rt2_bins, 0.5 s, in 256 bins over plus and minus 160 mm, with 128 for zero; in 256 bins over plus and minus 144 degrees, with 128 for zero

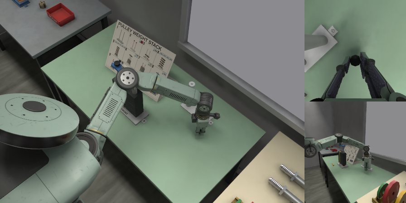R 773 -144 58, 0 0 -100, -65 -76 0, 28. Base. Camera 83 -547 1418, 39 42 -82, 72 -69 -1

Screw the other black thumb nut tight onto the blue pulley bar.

0 103 180 206 128 128 165 255 128 128 128
